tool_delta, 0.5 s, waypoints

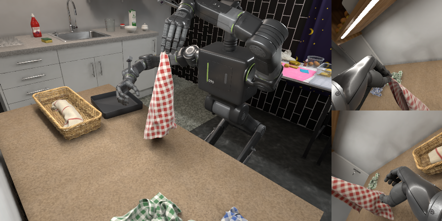R -137 427 867, 61 17 -78, -79 8 -60, 40, tips 15 19 124, 21 74 125, 4 75 125, -13 75 122, -28 76 110. L 5 175 720, -26 91 -31, 21 37 91, 0, tips 14 -41 125, 22 -50 126, 4 -50 126, -13 -47 122, -28 -49 109. Base. Camera 603, 2 50 87, 100 -4 0

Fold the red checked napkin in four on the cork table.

R498483507491501501490t500505500i500495500m500496500r500495500l500496500 L505498502t503484494i499510496m500505498r500500500l500499500 B500500500
